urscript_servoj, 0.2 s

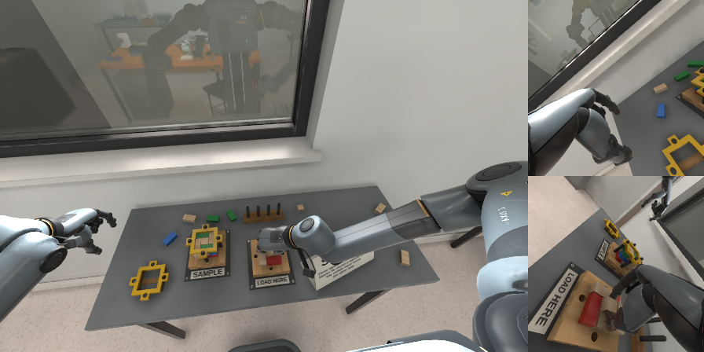R joints 62 63 -113 116 -18 -17 65, 414 -65 867, 25 -1 -97, 25 97 6, 12, tips 17 25 123, 25 63 125, 6 45 63, -14 43 56. L joints -24 60 7 129 43 -59 27, 454 396 997, 0 -1 -100, -100 1 0, 40, tips 17 -7 124, 27 -85 125, 6 -43 75, -13 -41 66. Torso joints 763. Base. Camera 129 -11 1518, 68 -9 -72, -13 -99 0
servoj([1.0780, 1.0989, -1.9785, 2.0176, -0.3081, -0.3000, 1.1390]) # right
rq_move(222) # right
set_thumb([0.017, 0.025, 0.123]) # right
set_index([0.025, 0.063, 0.125]) # right
set_middle([0.006, 0.045, 0.063]) # right
set_ring([-0.014, 0.043, 0.056]) # right
servoj([-0.4205, 1.0433, 0.1195, 2.2582, 0.7477, -1.0296, 0.4699]) # left
rq_move(148) # left
set_thumb([0.017, -0.007, 0.124]) # left
set_index([0.027, -0.085, 0.125]) # left
set_middle([0.006, -0.043, 0.075]) # left
set_ring([-0.013, -0.041, 0.066]) # left
set_torso([0.763])
set_base([0.000, 0.000, 0.0000])

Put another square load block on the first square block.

rq_move(214) # right
set_thumb([0.017, 0.023, 0.123]) # right
set_index([0.025, 0.066, 0.125]) # right
set_ring([-0.013, 0.043, 0.056]) # right
rq_move(147) # left
set_ring([-0.013, -0.041, 0.067]) # left
set_base([0.000, 0.000, -0.0001])
